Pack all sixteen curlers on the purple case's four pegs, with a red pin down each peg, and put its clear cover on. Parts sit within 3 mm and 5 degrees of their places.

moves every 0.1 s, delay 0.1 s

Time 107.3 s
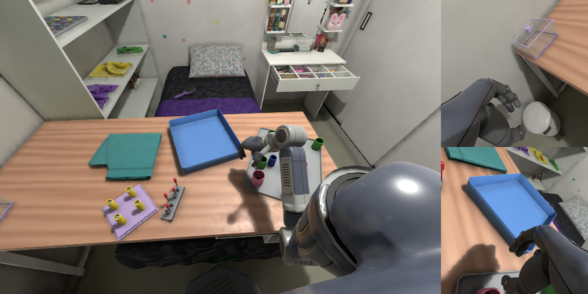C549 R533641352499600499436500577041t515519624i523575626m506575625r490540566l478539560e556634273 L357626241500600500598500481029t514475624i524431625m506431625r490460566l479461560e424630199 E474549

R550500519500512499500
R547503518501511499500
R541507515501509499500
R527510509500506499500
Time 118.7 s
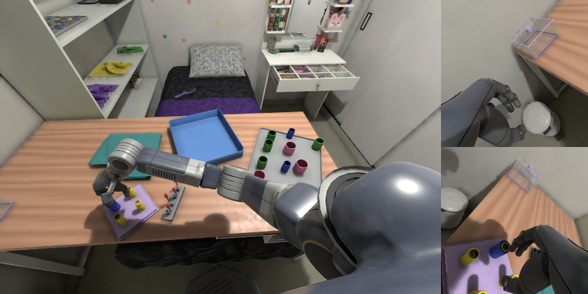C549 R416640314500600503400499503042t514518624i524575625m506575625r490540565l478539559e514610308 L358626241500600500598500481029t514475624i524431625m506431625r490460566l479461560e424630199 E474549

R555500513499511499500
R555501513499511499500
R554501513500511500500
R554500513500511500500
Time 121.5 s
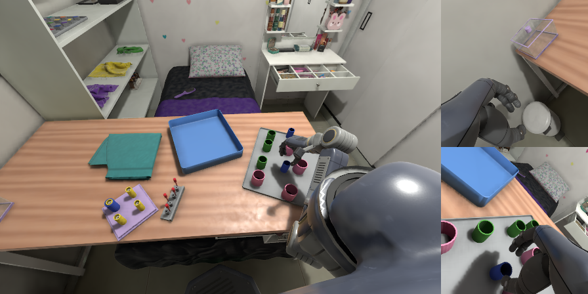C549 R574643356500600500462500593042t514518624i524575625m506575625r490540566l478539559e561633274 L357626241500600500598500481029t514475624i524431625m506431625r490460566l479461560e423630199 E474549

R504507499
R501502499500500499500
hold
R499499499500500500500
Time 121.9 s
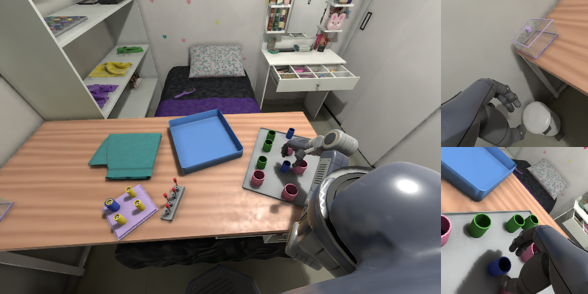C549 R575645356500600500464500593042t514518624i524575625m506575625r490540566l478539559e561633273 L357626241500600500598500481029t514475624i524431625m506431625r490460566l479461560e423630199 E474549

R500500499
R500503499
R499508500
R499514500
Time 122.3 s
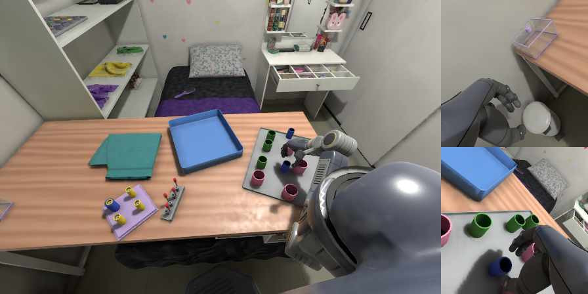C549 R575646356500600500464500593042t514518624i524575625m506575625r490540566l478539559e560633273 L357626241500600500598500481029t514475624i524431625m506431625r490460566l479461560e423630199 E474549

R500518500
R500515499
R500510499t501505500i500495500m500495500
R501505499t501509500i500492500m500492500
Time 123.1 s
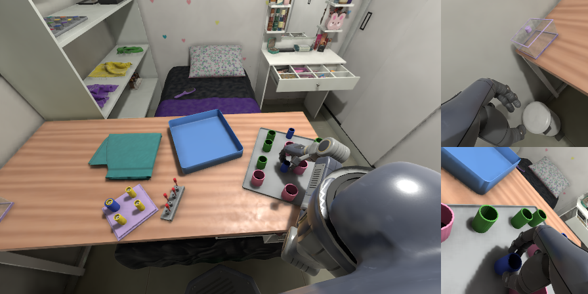C549 R575654356500600500464500593031t515524624i524570625m506570625r490540566l478539559e557634270 L357626241500600500598500481029t514475624i524431625m506431625r490460566l479461560e423630199 E474549

Rt500504500i500496500m500495500
Rt500503499i500499499m500500499r500501500
Rt500507498i499497499m500499499r500500498l501500498
Rt501508498r500500497
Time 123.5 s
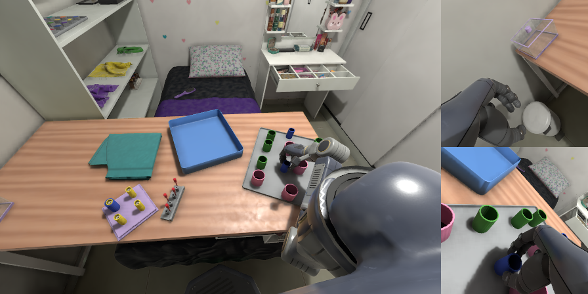C549 R575654356500600500464500593026t515525624i524567625m506566625r490540566l478540559e557634270 L357626241500600500598500481029t514475624i524431625m506431625r490460566l479461560e423630199 E474549

Ri499496499m500498499r500500497l501500497
R500500499i500495499m500497499r500500497
Rr500500497l500500498
Rr500500497l500500498
Ri499495499r500500497l500500498
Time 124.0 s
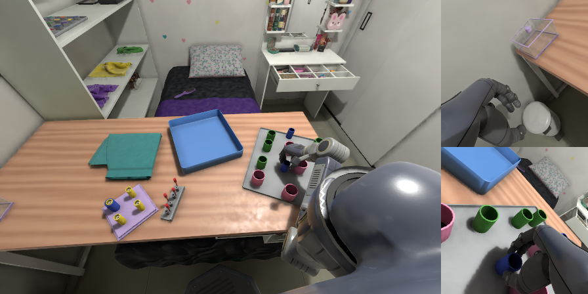C549 R575654356500600500464500593025t515527624i524567625m506566625r490540562l479540556e557634270 L357626241500600500598500481029t514475624i524431625m506431625r490460566l479461560e423630199 E474549

hold
Rr500501497l500501498
R500496499
R500490499
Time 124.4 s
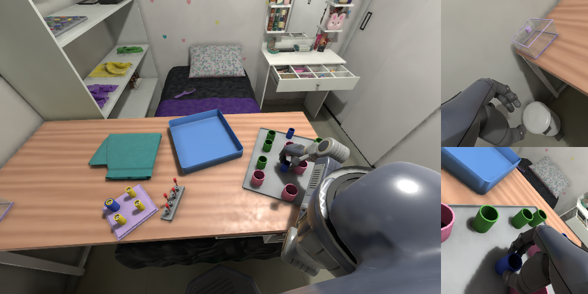C549 R575654356500600500464500593025t515526624i524567625m506566625r490540559l479540553e557634270 L357626241500600500598500481029t514475624i524431625m506431625r490460566l479461560e423630199 E474549

R500478500r500501499l500501498
R500466500e516495511
R497458499
R491457497r499501499
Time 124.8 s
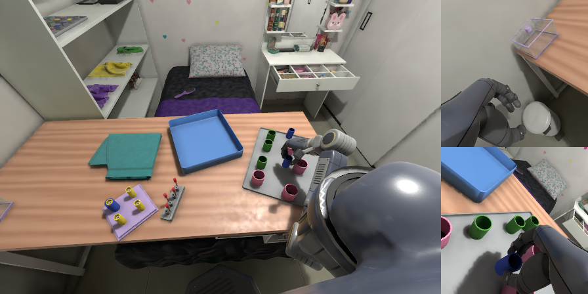C549 R574643356500600500464500593025t515526624i524567625m506566625r490541557l478541551e561633273 L357626241500600500598500481029t514475624i524431625m506431625r490460566l479461560e423630199 E474549

R478465494
R465479492500498500500
R455490490500495500500
R450497489500492500500
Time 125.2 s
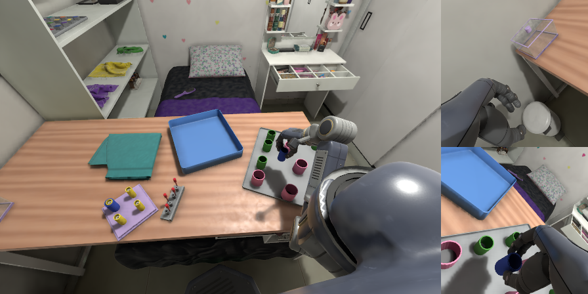C549 R563631354500600500462500592025t515526624i524567625m506566625r490542556l478541551e563631277 L357625241500600500598500481029t514475624i524431625m506431625r490460566l479461560e423630199 E474549

R448499489500490500500r500501500
R448500488500490501500
R449500488500490501500
R449500489500489500500
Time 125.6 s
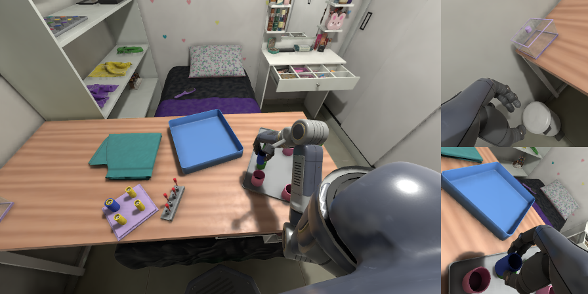C549 R540630349500600500449500586025t515526624i524567625m506566625r490543557l478542551e558633275 L357626241500600500598500481029t514475624i524431625m506431625r490460566l479461560e423630199 E474549

R449500489500489500500
R449500489500489501500e499499506
R449499489500490501500e500497509
R449499489500490500500
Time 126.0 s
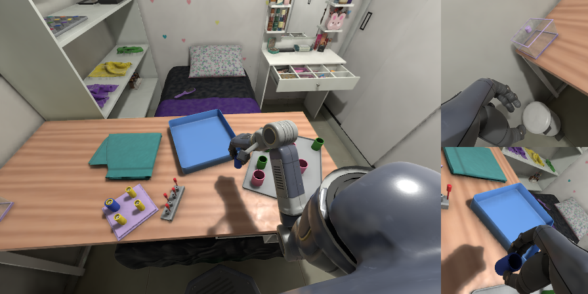C549 R517630344500600500436500576025t515526624i524567625m506566625r490543557l478541551e556633276 L357626241500600500598500481029t514475624i524431625m506431625r490460566l479461560e424630199 E474549

R448500489500489500500m500498500
R449500489500489501500
R449500489500490501500t501508499i499494499r500500499
R449499489500490501500t501509498m500496499
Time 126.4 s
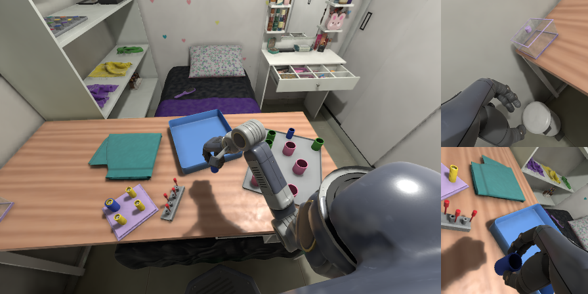C549 R494630340500600500424500565025t515526624i524567625m506566625r490543557l478541551e554632283 L357626241500600500598500481029t514475624i524431625m506431625r490460566l479461560e424630199 E474549

R449499489500489501500t501510498
R449499489500489501500i499493498
R450499489500490501500t501511498i499492498m499495499
R450500489500490501500e481486526
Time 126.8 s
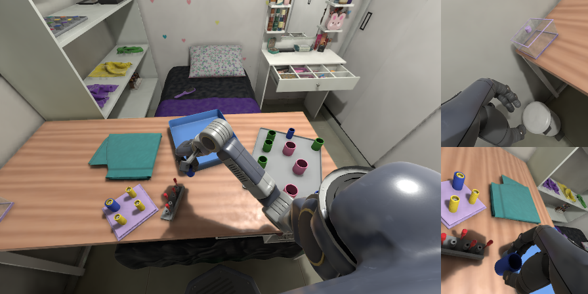C549 R471630335500600500415501552024t515527624i524566626m507566625r490543556l478541551e548628294 L357626241500600500598500481029t514475624i524431625m506431625r490460566l479461560e424630199 E474549

R449500489501489501500
R449499489501489501500
R449499489500490501500
R450499490500490501500
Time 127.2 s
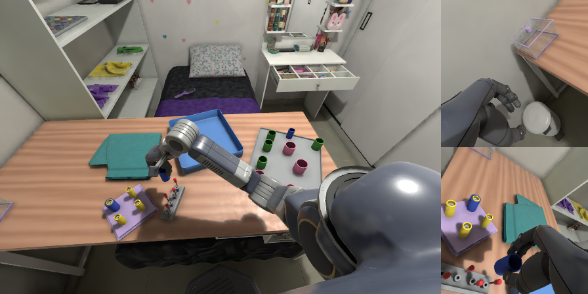C549 R448630330500600500407500538024t515526625i524566625m506565625r490543556l478541551e538621305 L357626241500600500598500481029t514475624i524431625m506431625r490460566l479461560e424630199 E474549

R450499490500489501500i499494498m500497498
R449499489500489501500t501510498m501497499
R453502490500491501500
R459507492500492501500t502511497
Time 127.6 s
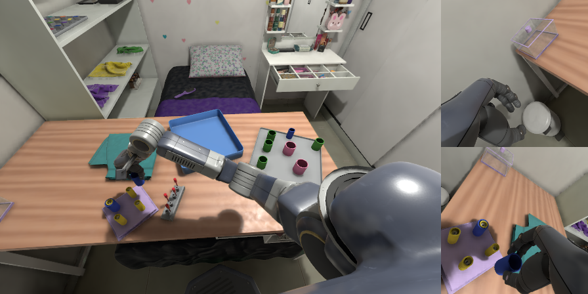C549 R426631325501600500403501522024t515526625i524566625m506565625r490543556l478541551e523612310 L357626241500600500598500481029t514475624i524431625m506431625r490460566l479461560e424630199 E474549

R472510495501494501500t502512497i499493499
R487512497501497501500m499496498
R498510500500499501500i499492498
Rt501508498i499494498m500497499
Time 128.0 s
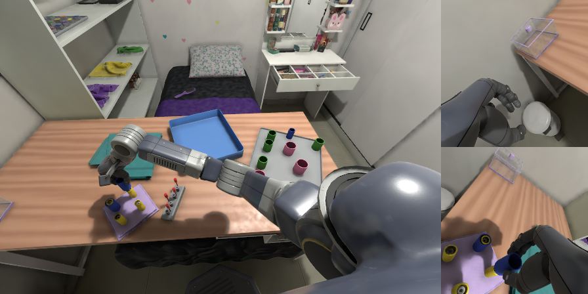C549 R415635323501600500401501515024t516527624i524566626m506565625r490543556l478541551e514608310 L358626241500600500598500481029t514475624i524431625m506431625r490460566l479461560e424630199 E474549

hold
R501499500
hold
R502500499
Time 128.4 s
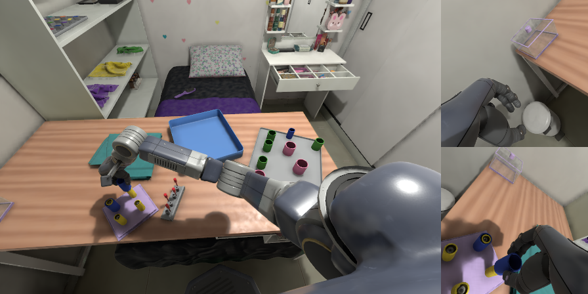C549 R415636324500600500401500515024t516526624i524566625m507565625r490543556l478541551e514608310 L358626241500600500598500481029t514475624i524431625m506431625r490460566l479461560e424630199 E474549

R503502499
R503504499
R502505499e502499502
R502508500
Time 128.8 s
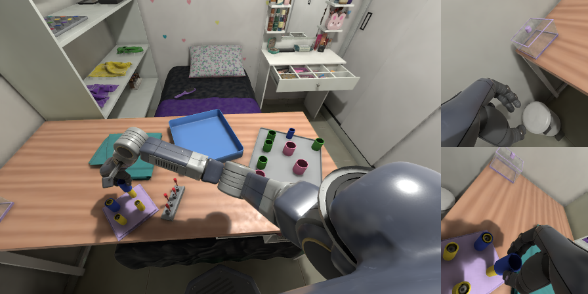C549 R415637323500600500401500515024t516526624i524566625m507565625r490543556l478541551e514609309 L358626241500600500598500481029t514475624i524431625m506431625r490460566l479461560e424630199 E474549

R502511500
R502518500
R501526499499500501500
R501526499
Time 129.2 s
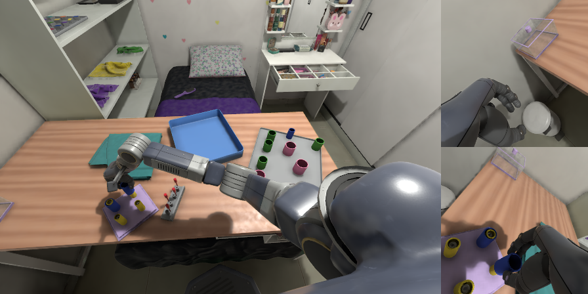C549 R415644324500600499401500515024t516526624i524566625m507565625r490543556l478541551e516610309 L358626241500600500598500481029t514475624i524431625m506431625r490460566l479461560e424630199 E474549

R502519500
R502510500500500500500t500504499i500497499m500499499
R501504499t500499500i500501500m500501500
R501501499t500498500i500502500m500502500
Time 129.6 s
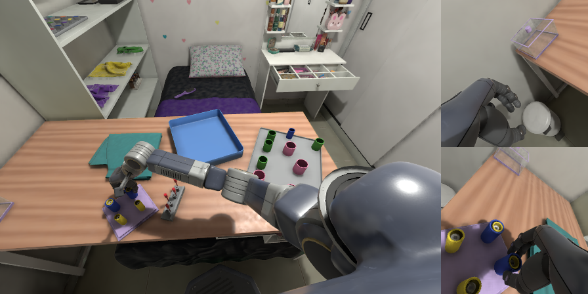C549 R415652324500600499401500515025t515526624i524566625m507566625r490543556l478541551e517613307 L358626241500600500598500481029t514475624i524431625m506431625r490460566l479461560e424630199 E474549

Rt500497500i500503500m500503500
Rt500496500i500504500m500504500
Rt500494500i500507500m500508500r500499502l500499501
Rr500499504l500499503
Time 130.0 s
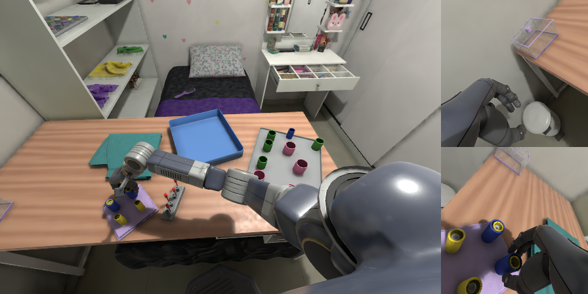C549 R415652324500600499401500515033t515522624i524570625m507569625r490543556l478541551e517613306 L358626241500600500598500481029t514475624i524431625m506431625r490460566l479461560e424630199 E474549

Rt500497500l501497504
Rr500499506l501499506
R502499500r500500504l500500504
Rl500500503
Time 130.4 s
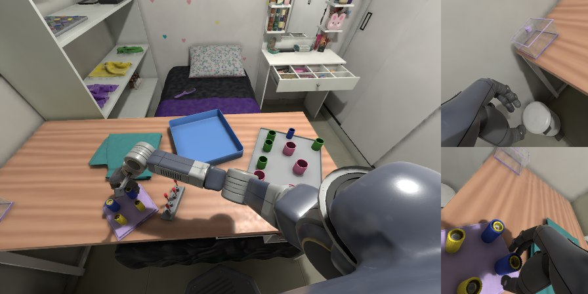C549 R415652324500600499401500515042t515518624i524575625m507575625r490541562l479539556e517613306 L358626241500600500598500481029t514475624i524431625m506431625r490460566l479461560e424630199 E474549

Rr500500502l500500502
hold
Rl501500502
R501498499r500499501
R501492499
R503485499r500499501
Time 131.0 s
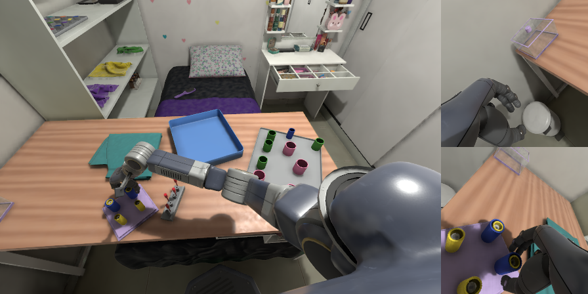C549 R416652324500600498401500515042t515518624i524575625m507575625r490541565l479539560e517613306 L358626241500600500598500481029t514475624i524431625m506431625r490460566l479461560e424630199 E474549

R507477500
R513473502
R526480504500502500500
R540490504500505500500
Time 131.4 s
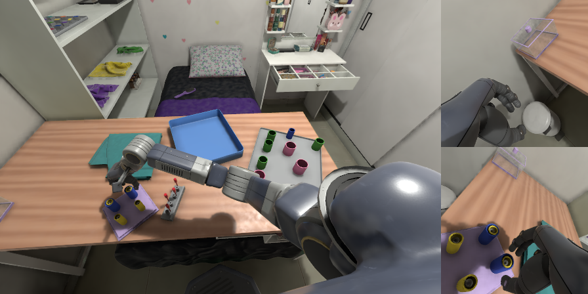C549 R418643324499600499401500515042t515518624i524575625m507575625r490540566l479539560e518612308 L358626241500600500598500481029t514475624i524431625m506431625r490460566l479461560e424630199 E474549

R549496504500509500500
R553499505500512500500e537521487
R554500506500513499500
R554500506499513499500
